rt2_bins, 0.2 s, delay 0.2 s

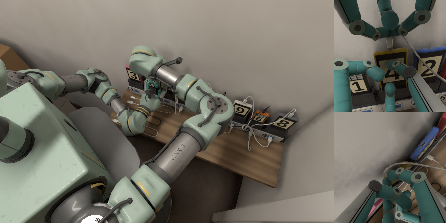R 508 148 1033, 52 20 -83, -74 -39 -55, 13, tips 0 27 98, 8 -3 138, -7 -3 138. L 488 144 973, 95 31 0, 28 -86 42, 10, tips 0 0 147, 16 -10 108, -17 -10 109. Base. Camera 169 -295 1705, 28 39 -88, 75 -66 -5

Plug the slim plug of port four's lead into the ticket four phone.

0 128 128 127 128 128 128 255 128 128 128 128 128 128 128 128 128 128 128 128 128 128 128 232 128 128 128 128 128 128 128 128 128 128 128 128
